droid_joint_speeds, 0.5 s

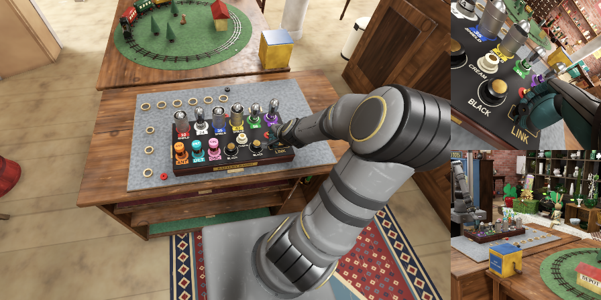R joints 55 20 37 134 19 -6 -36, 437 -89 86, -1 1 -100, 99 -11 -1, 19, tips 12 25 104, 18 57 105, 3 56 105. Torso joints 521. Base. Head -9 56. Camera 9 148 726, 55 -8 -83, -15 -99 0

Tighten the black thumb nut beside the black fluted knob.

[-0.95, 0.08, -0.49, -0.21, 2.40, -0.84, -0.69, 0.94, 0.002, 0.001, 0.000, 0.000, 0.000, 0.000, 0.000, 0.000, 0.000, 0.000, 0.000, 0.000, 0.000, 0.00, 0.00]
